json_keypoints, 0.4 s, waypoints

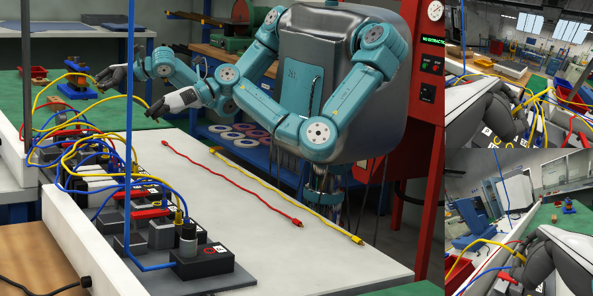R 620 -347 229, 83 3 -56, 6 -100 3, 1, tips 18 35 106, 20 58 107, 7 45 63. L 588 1 227, 52 -64 -57, -77 -63 0, 2, tips 18 -34 106, 18 -57 107, 7 -45 63. Base. Camera 1218 1559 633, -46 -84 -28, -88 46 6
{"right": {"points": [521.0, -351.1, 295.9, 619.5, -336.7, 228.2, 620.8, -358.1, 228.9], "thumb": [17.8, 34.8, 105.7], "index": [19.5, 57.9, 106.9], "middle": [6.8, 44.6, 62.9]}, "left": {"points": [524.8, 77.2, 295.1, 579.1, -6.3, 227.2, 596.3, 7.7, 227.3], "thumb": [17.6, -33.9, 106.1], "index": [18.5, -57.2, 107.2], "middle": [6.6, -44.9, 63.1]}, "base": [0.0, 0.0, 0.000]}

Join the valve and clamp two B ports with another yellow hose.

{"right": {"points": [494.6, -320.2, 198.1, 603.5, -328.3, 147.2, 601.4, -348.0, 149.8], "thumb": [20.8, 44.8, 100.7], "index": [20.3, 50.0, 102.0], "middle": [6.7, 44.6, 62.8]}, "left": {"points": [495.0, 62.0, 198.2, 557.2, -27.7, 147.2, 572.6, -14.8, 147.3], "thumb": [18.8, -43.3, 101.1], "index": [20.0, -48.4, 102.8], "middle": [6.6, -45.2, 63.4]}, "base": [-0.1, 0.2, 0.000]}
